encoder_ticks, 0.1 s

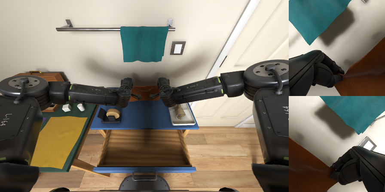R joints 103 30 -127 110 7 -70 120, 620 -99 981, 61 0 -79, 79 0 61, 0, tips 13 31 104, 21 42 106, 3 43 105, -9 36 47, -18 35 43. L joints 93 33 -114 109 4 -73 109, 618 88 979, 61 0 -79, -79 0 -61, 0, tips 12 -35 104, 21 -42 106, 5 -43 106, -8 -36 47, -18 -35 43. Torso joints 714. Base. Head 0 46. Camera 135 0 1385, 69 0 -72, 0 -100 0
3222,2388,598,3298,2124,1252,3411,0,13,31,104,21,42,106,3,43,105,-9,36,47,-18,35,43,3104,2424,746,3293,2096,1221,3289,0,12,-35,104,21,-42,106,5,-43,106,-8,-36,47,-18,-35,43,714,0,0,2048,2048,2571

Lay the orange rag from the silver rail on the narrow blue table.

3201,2392,593,3322,2110,1227,3419,0,16,57,92,15,27,99,4,31,98,-9,36,47,-19,35,43,3086,2429,742,3317,2090,1203,3294,0,15,-58,92,15,-27,98,4,-29,97,-8,-36,47,-17,-34,43,714,0,0,2048,2048,2572
